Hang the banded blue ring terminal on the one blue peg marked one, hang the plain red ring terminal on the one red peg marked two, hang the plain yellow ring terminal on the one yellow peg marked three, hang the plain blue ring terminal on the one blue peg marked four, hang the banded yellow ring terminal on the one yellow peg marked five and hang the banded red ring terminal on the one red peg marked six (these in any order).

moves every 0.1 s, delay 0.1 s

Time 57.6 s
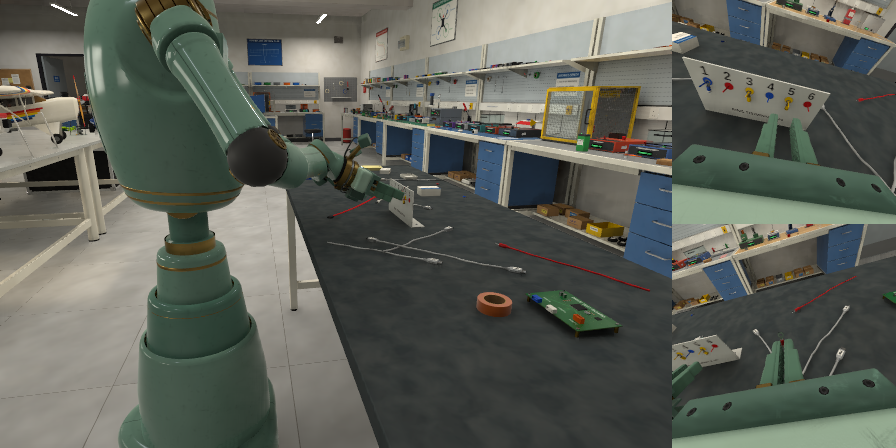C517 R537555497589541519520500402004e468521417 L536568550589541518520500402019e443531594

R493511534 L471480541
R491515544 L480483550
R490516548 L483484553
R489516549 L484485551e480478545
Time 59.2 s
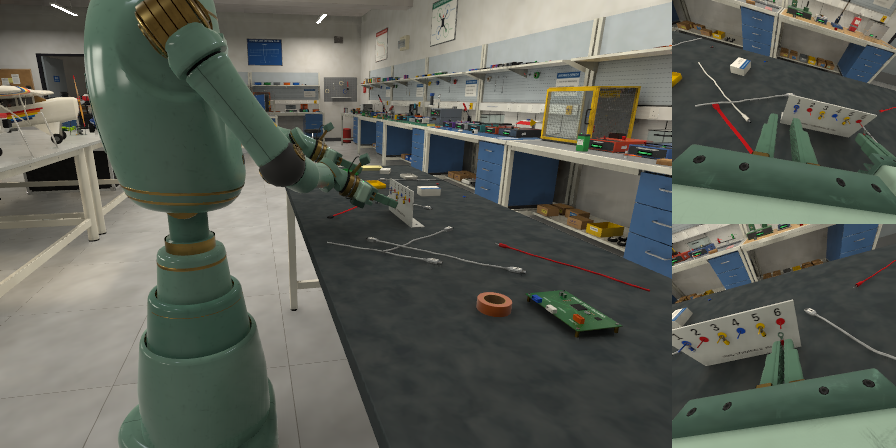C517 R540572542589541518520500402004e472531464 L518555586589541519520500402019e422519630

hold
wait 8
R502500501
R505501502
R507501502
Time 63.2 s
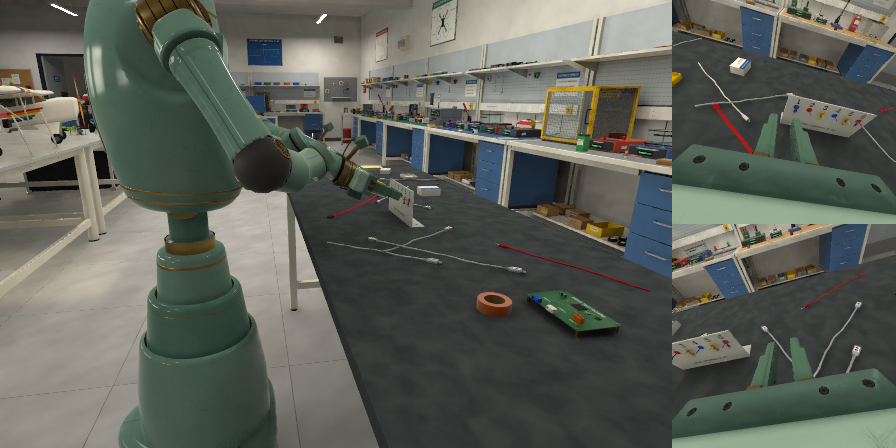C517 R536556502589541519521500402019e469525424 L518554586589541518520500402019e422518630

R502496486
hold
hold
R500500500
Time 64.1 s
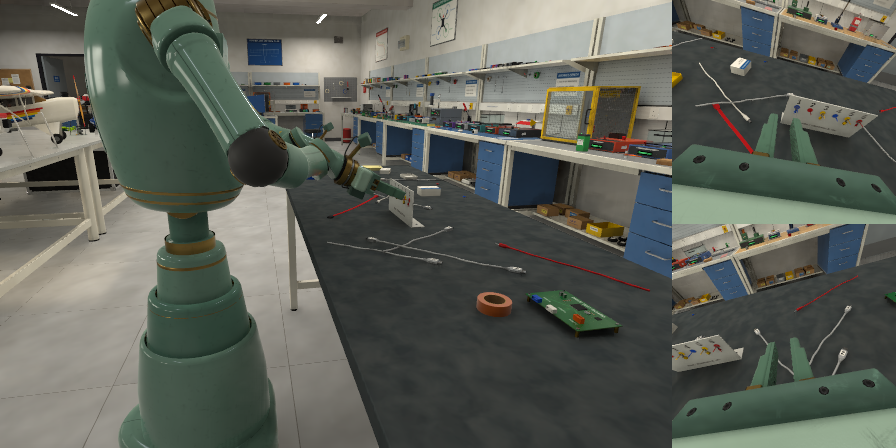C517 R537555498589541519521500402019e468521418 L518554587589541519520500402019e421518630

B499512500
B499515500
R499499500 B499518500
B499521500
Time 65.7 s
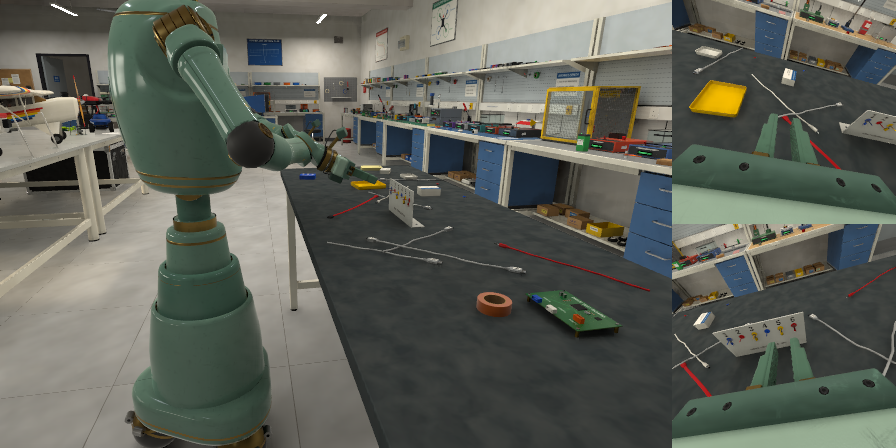C517 R524555546589541519520500402019e456521464 L505554635589541518520500402019e410518676

B498553499
B497555499
B497556500
B497557500
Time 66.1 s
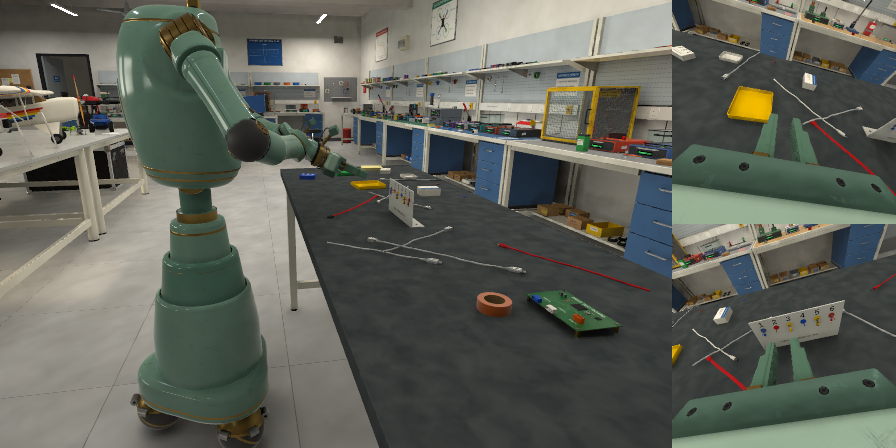C517 R519555568589541519520500402019e451521486 L500555657589541518520500402019e404518698

B498559500
B497560500
B497561499
B497561499
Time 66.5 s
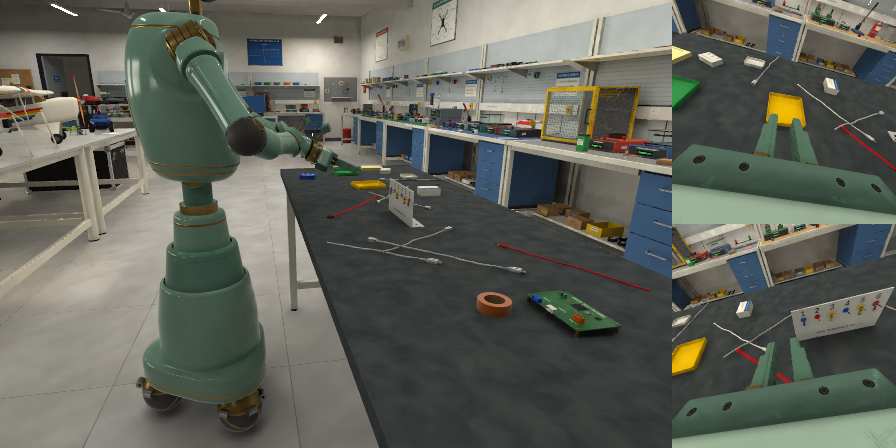C517 R513555592589541519520500402019e445521509 L494555681589541518520500402019e398518722

B497562500
B497562500
B497563500
B497564500
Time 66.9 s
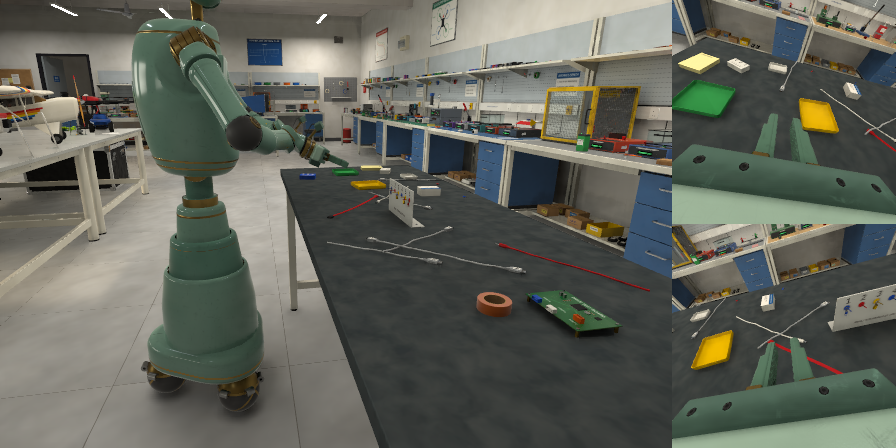C517 R506555616589541518520500402019e438521534 L488554705589541518520500402019e392518747

B497564499
B498562499
L500499499 B498563500
B497562500
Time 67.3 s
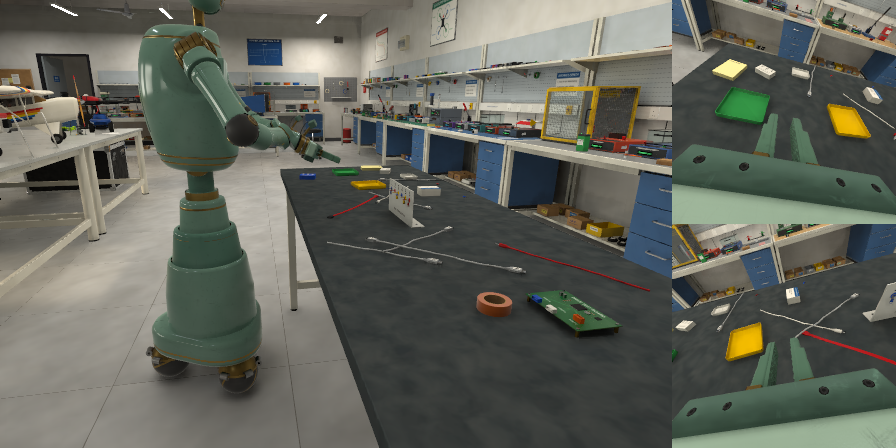C517 R500555642589541518520500402019e431521560 L481554731589541518520500402019e386518772

B497562500
B497560500
B497560499
B497559499
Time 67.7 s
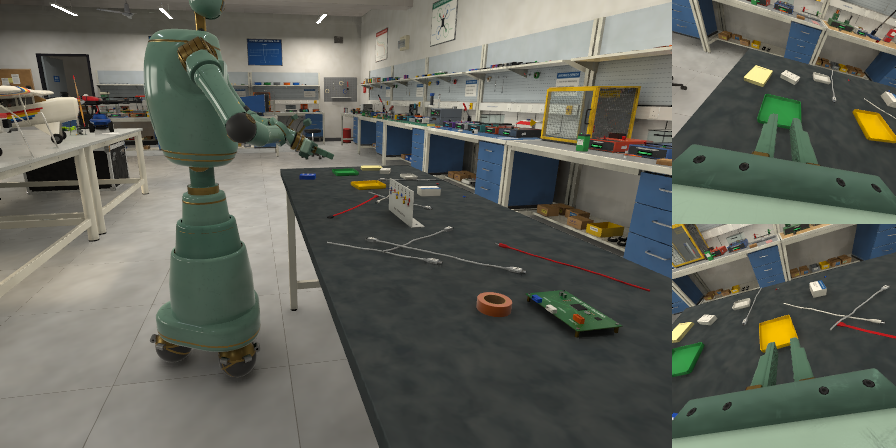C517 R493555667589541518520500402019e425521585 L475554756589541518520500402019e379518797

B498558500
B498557500
B497554500
B497552500
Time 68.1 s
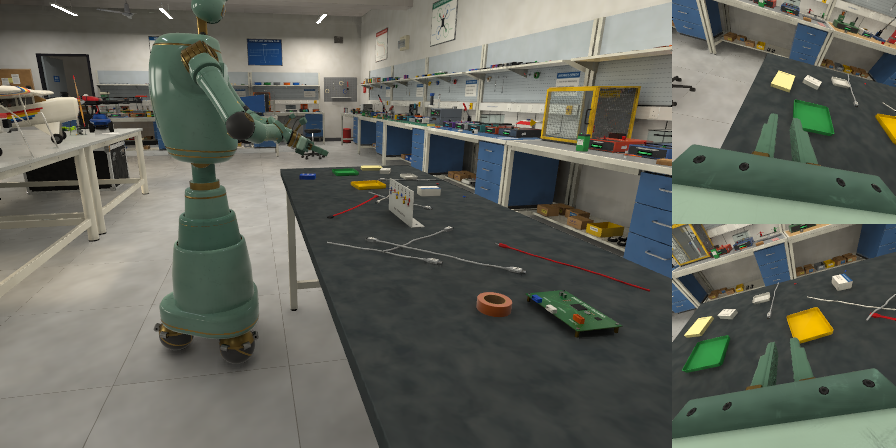C517 R487555690589541518520500402019e419521609 L469554780589541518520500402019e374518821

B498551499
B498550499
B498547500
B498545500
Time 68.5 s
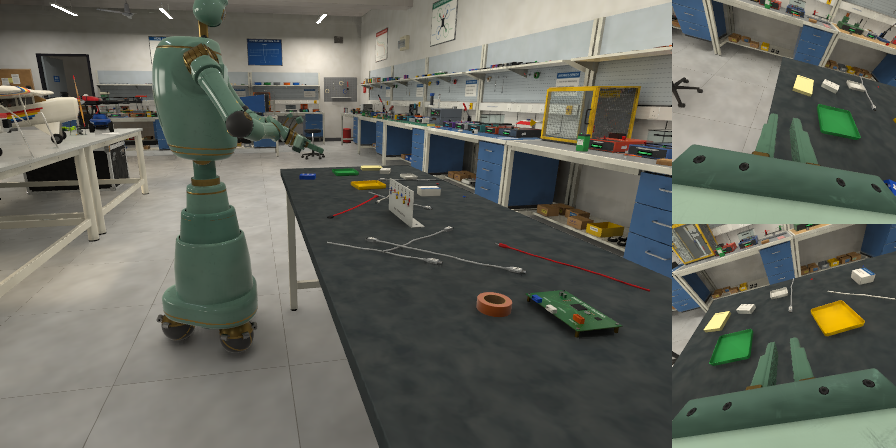C517 R482555711589541518520500402019e414521629 L464554800589541518520500402019e369518842

B498542500
B498541500
B498539500
B498535500
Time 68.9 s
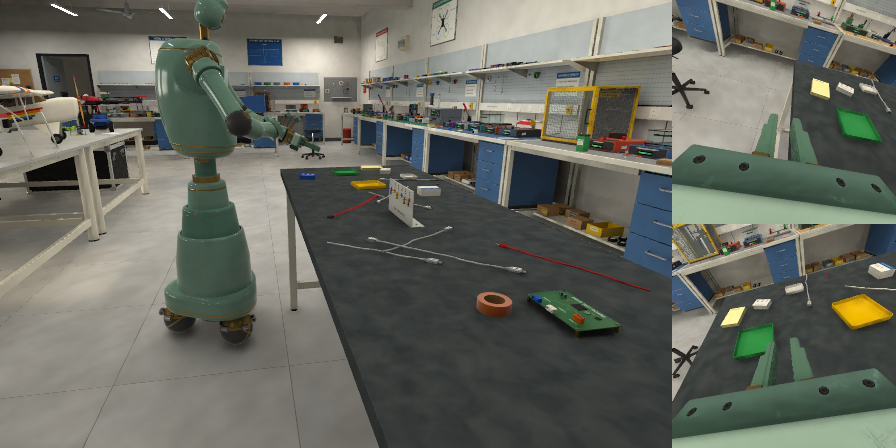C517 R478555728589541518520500402019e409521647 L460554817590541518520500402019e364518859

B498532500
B499530499
B499528499
B499524500
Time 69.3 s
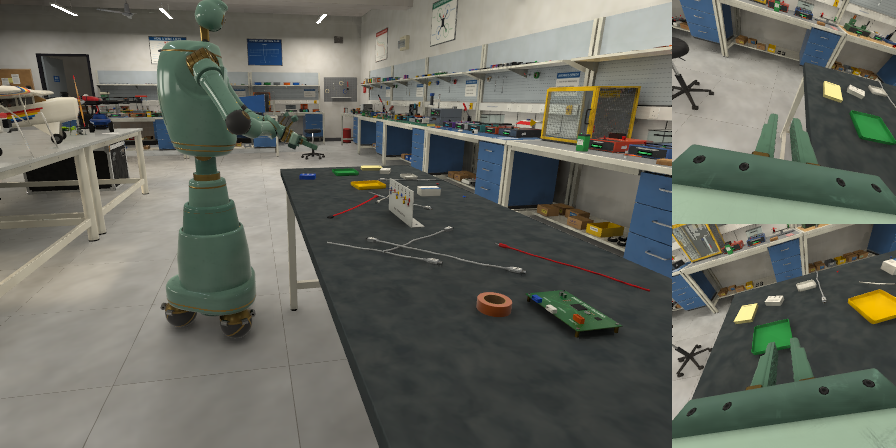C517 R475555740589541518519500402019e406521660 L457554830590541518519500402019e361518873

B499521500
B499518500
B499515500
B500512500
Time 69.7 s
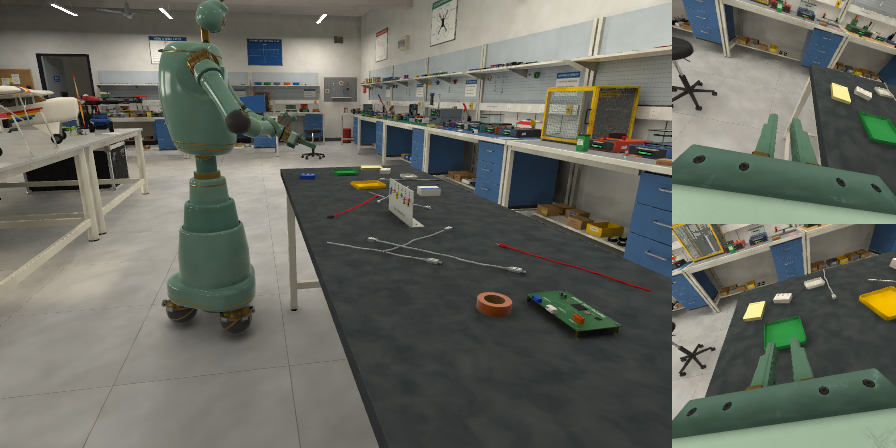C517 R473555749589541518520500402019e404521669 L455554838590541518519500402019e359518882

B500509500
B500506500
hold
B500503498
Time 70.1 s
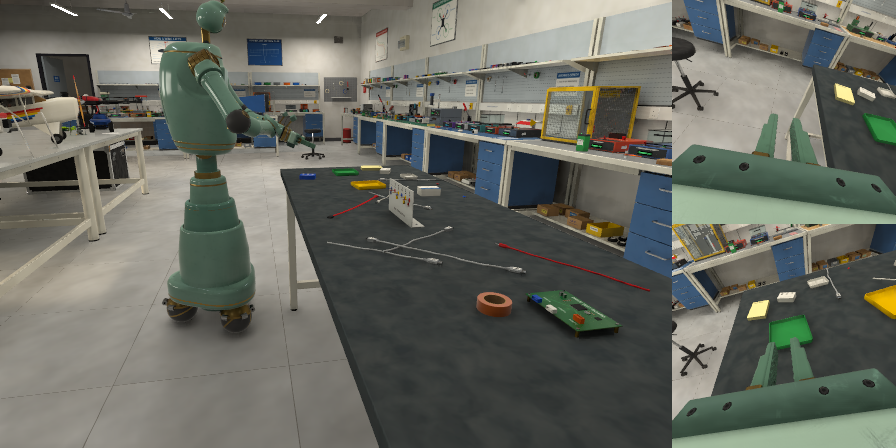C517 R472555752589541518520500402019e403521673 L454554841590541518519500402019e358518886

B500506492
B500510485
B500515479
B500521472
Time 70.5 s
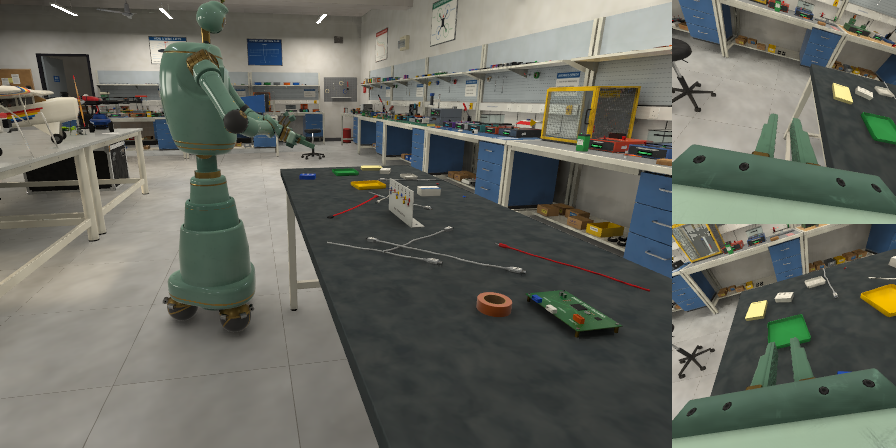C517 R471555751590541515517500401019e400521674 L455554841590541515517500401019e360518888

B501525465
B501530458
B501534452
B502538448
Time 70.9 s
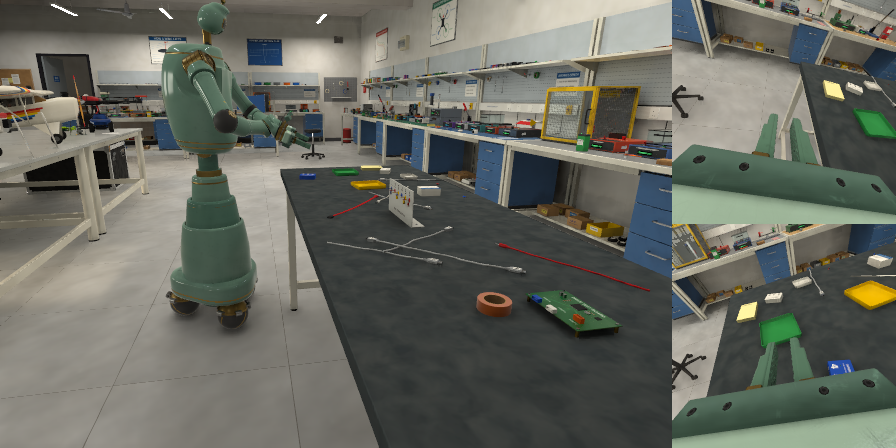C517 R466555748591541506506500400019e389521679 L461554839591541505506500400019e370518895

B502543442
B503546436
L500500501500500499500 B503549431
B503552428
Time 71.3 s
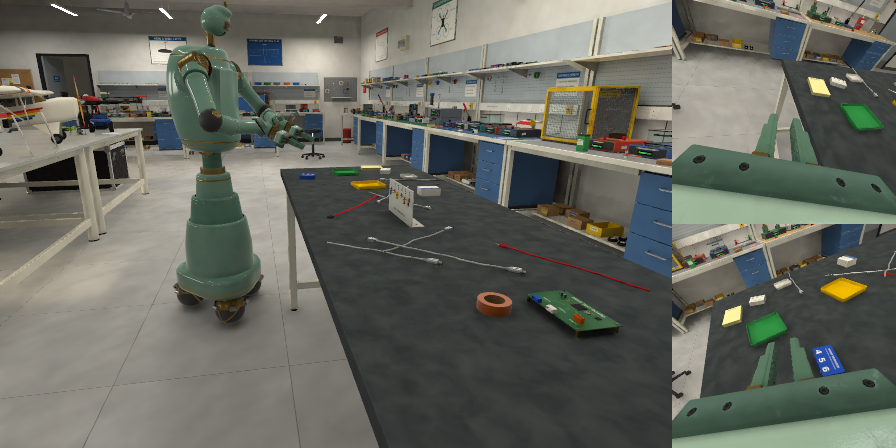C517 R459555744591541490489500401019e371521689 L469554835591541489489500401019e388518905

B503555425
B504557422
B505559419
B505560417
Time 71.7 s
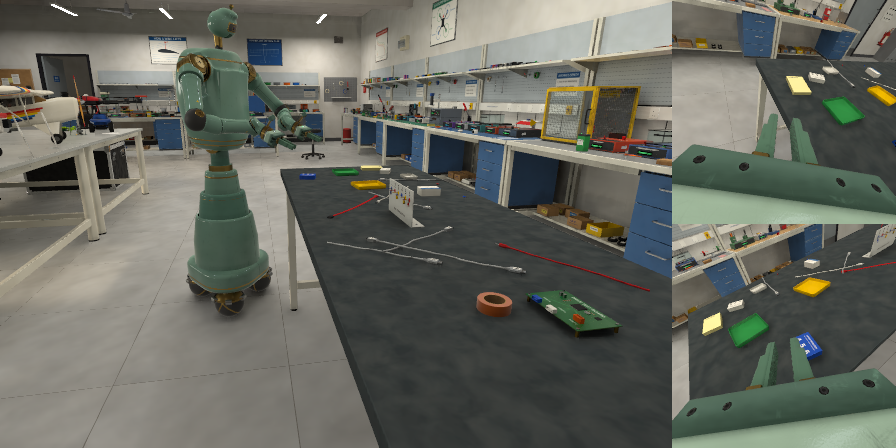C517 R448555741586541470467500406019e351521706 L478554827586540470467500406019e414519914

B505561414
B505562414
B505562414
B504562414
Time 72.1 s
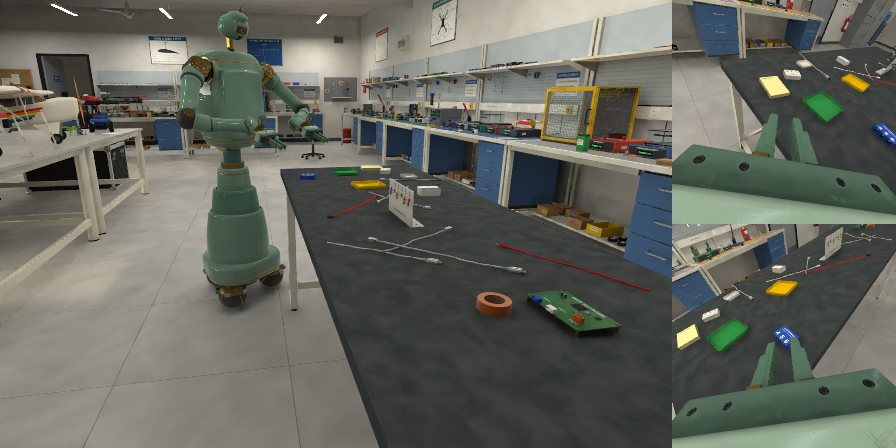C517 R436555741576541450445500417019e333521730 L486554817576540449445500417019e446519916

B505563413
B505561416
B504560417
B504558420
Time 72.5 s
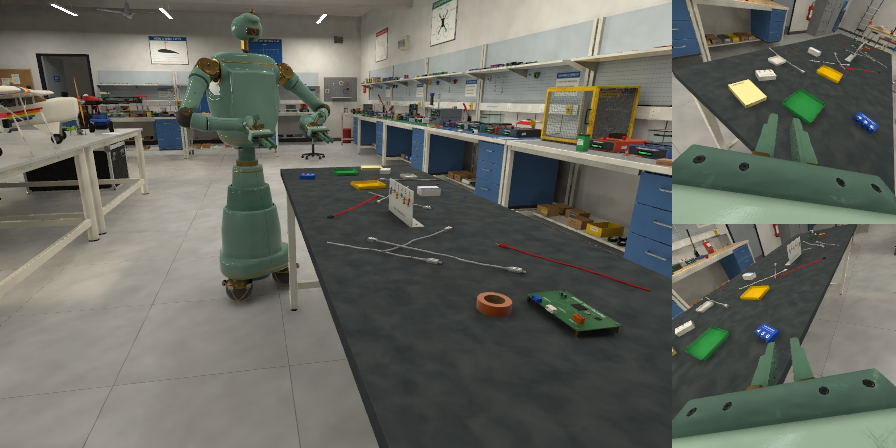C517 R424555743561541432426500433019e322521758 L492554804561540432426500433019e477519911

B504556423
B504554426
B503550431
B503547434
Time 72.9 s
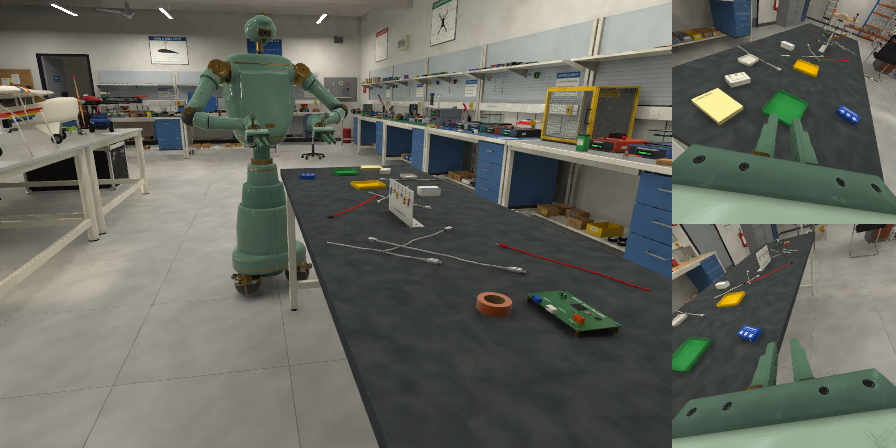C517 R415555748545541421413500451019e318521786 L494554793545540420413500451019e503519899

B503543439
B502540445
B501537450
B501532456
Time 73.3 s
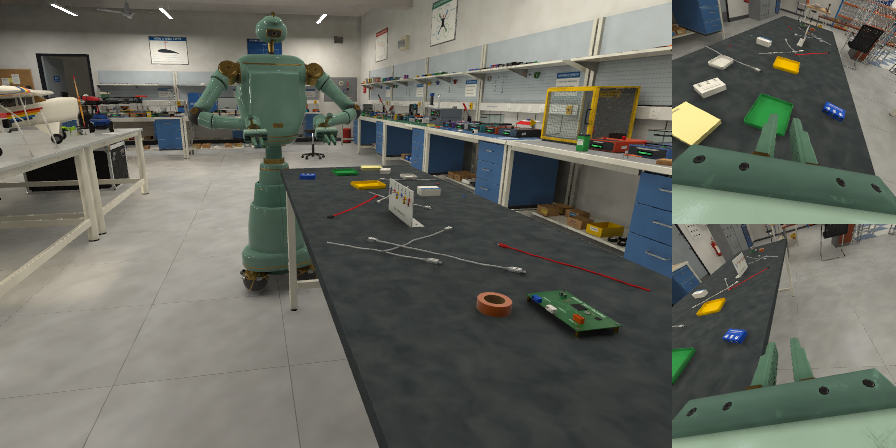C517 R408555753531541414406500467019e320521808 L494554783530540414406500467019e522519886

B501527462
B501523468
B501519474
B500514481
